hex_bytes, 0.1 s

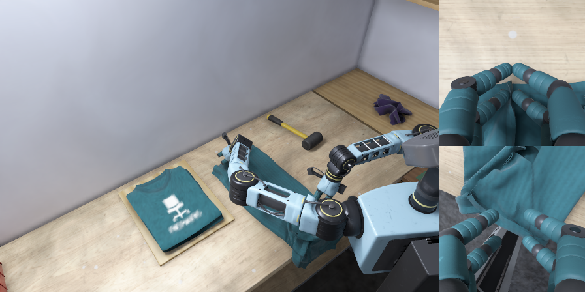R 322 1038 720, -21 97 -15, 56 24 79, 27, tips 19 -22 131, 19 22 131, -19 21 131, -19 -21 131. L -24 1134 1065, -32 82 47, 83 0 56, 0, tips 19 7 131, 19 -7 131, -19 -9 131, -19 8 130. Base. Camera 2049, -3 71 71, 100 5 0

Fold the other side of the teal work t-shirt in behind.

800800800800800800C1B8008008008008008008008008008008008008008008008117F67FBED5800800800800800800800800800800800800800800800
